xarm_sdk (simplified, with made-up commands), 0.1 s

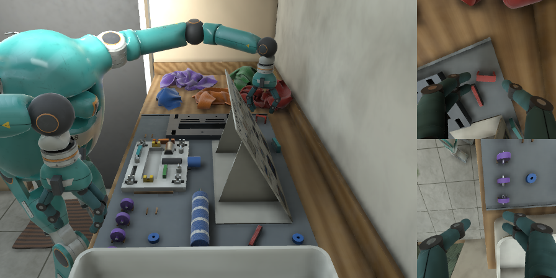R 499 -320 132, 0 -1 -100, 87 50 -1, 56, tips 0 -37 146, 12 36 146, -12 36 147. L 551 517 69, 1 0 -100, 99 12 0, 54, tips 0 36 145, 12 -35 147, -12 -35 146. Base. Camera 985 -627 606, -44 75 -49, 86 51 0
right.set_servo_cartesian([498.9, -319.8, 132.3, -179.6, 0.6, 120.0])
right.set_gripper_position(375)
right.move_thumb(0.0, -36.9, 145.6)
right.move_index(11.5, 36.0, 146.5)
right.move_middle(-11.5, 35.7, 146.8)
left.set_servo_cartesian([551.5, 517.4, 68.8, 179.7, 0.3, 97.1])
left.set_gripper_position(364)
left.move_thumb(0.0, 36.0, 145.4)
left.move_index(11.5, -35.2, 146.8)
left.move_middle(-11.5, -35.1, 146.4)
base.move(0.0, 0.0, 0.0)

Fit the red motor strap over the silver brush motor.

right.set_servo_cartesian([498.9, -319.8, 132.4, -179.6, 0.5, 120.0])
right.set_gripper_position(380)
right.move_thumb(0.0, -37.8, 145.3)
right.move_index(11.5, 36.2, 146.4)
right.move_middle(-11.5, 35.6, 146.7)
left.set_servo_cartesian([551.5, 517.5, 66.9, 179.6, 0.1, 97.1])
left.set_gripper_position(365)
left.move_thumb(0.0, 35.7, 145.3)
left.move_index(11.5, -35.4, 146.7)
left.move_middle(-11.5, -35.2, 146.4)
base.move(0.0, 0.1, 0.0)
